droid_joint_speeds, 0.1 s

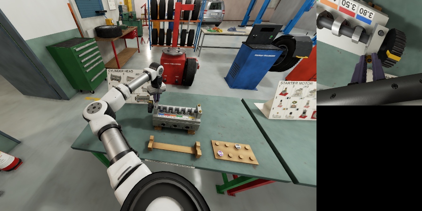R joints -53 91 83 86 90 97 -69, 801 101 991, 0 0 -100, -58 81 0, 12. Torso joints 679. Base. Camera 251 12 1474, 71 10 -69, 14 -99 0

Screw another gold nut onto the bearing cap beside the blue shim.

[-0.01, 0.02, 0.01, 0.01, -0.03, -0.03, 2.20, 1.00, -0.001, 0.000, 0.000, 0.00]
